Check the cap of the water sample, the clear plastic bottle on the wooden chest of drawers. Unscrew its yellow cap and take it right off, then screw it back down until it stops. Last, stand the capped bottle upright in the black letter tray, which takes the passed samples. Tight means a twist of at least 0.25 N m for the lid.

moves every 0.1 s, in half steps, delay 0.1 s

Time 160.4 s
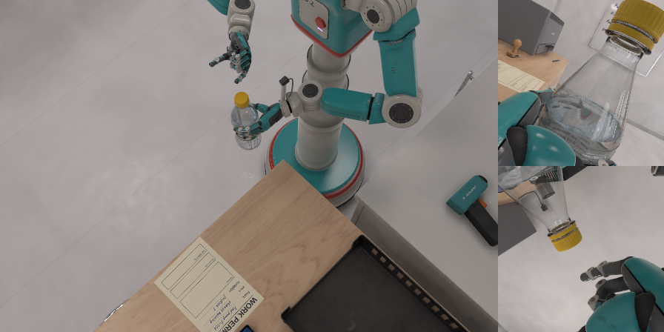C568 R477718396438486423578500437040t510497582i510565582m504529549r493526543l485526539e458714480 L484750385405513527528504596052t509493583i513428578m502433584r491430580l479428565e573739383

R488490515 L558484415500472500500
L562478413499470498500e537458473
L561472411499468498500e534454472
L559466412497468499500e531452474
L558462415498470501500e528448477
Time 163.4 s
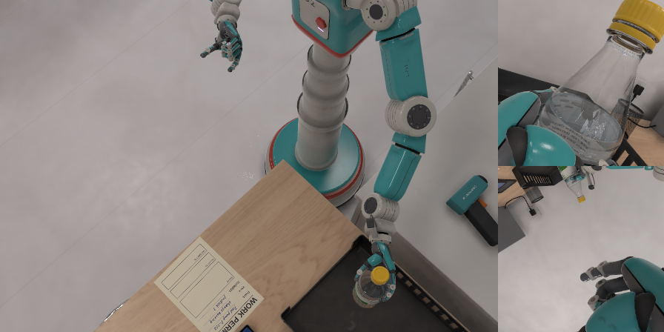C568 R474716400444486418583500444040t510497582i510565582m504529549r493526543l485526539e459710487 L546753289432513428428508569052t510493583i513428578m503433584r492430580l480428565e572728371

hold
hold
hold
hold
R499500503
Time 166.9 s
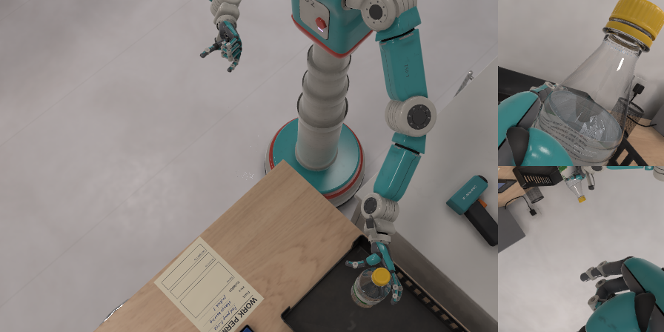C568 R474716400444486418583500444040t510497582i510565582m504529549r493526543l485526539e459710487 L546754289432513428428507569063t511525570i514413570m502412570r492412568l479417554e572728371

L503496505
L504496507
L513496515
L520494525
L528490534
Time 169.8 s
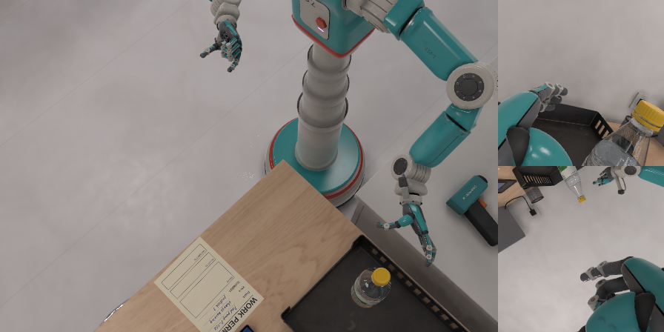C568 R474716400444486418583500444040t510497582i510565582m504529549r493526543l485526539e459710487 L561739305432513428428507569063t510525570i514413570m502412570r492412568l479417554e595701371

done
